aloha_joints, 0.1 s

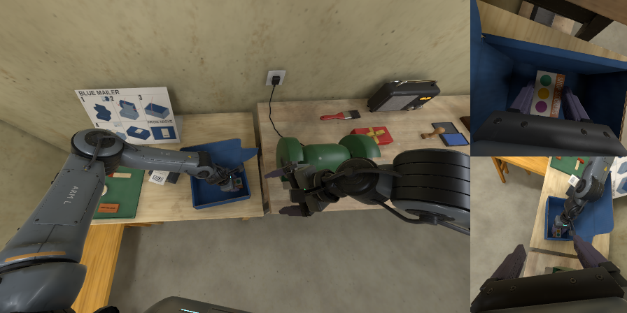R joints 93 57 -82 138 -64 12 -130, 340 -91 369, 1 52 -85, 80 51 32, 94. L joints 75 26 -122 94 -28 -13 -99, 439 48 27, 14 -36 -92, -93 -36 0, 54. Torso joints 760. Base. Camera 220 10 831, 41 7 -91, 16 -99 0
[1.309, 0.452, -2.133, 1.632, -0.497, -0.232, -1.725, 0.57, 1.622, 0.990, -1.426, 2.408, -1.119, 0.211, -2.273, 1.00, 0.760, 0.000, 0.000, 0.000]

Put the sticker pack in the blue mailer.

[1.304, 0.449, -2.139, 1.625, -0.487, -0.236, -1.730, 0.73, 1.622, 0.990, -1.426, 2.408, -1.119, 0.211, -2.273, 1.00, 0.761, 0.000, 0.000, 0.000]
